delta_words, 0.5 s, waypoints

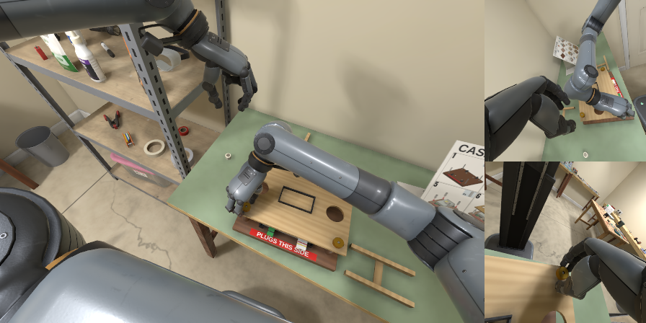R 11 563 268, 1 100 0, -77 0 -64, 29, tips 17 24 123, 26 70 125, 6 69 125, -13 41 67. L -26 296 380, 0 100 0, -100 0 0, 32, tips 17 -22 123, 26 -71 125, 6 -71 125, -13 -40 66. Base. Camera 1493, 0 80 60, 100 0 0

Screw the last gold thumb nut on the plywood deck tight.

R near 1 tipaway 0 close 1t500502500i500498500m500497500r500500499 L right 1 near 1 open 1t500501500i500500500m500500500r500500500 B500500500
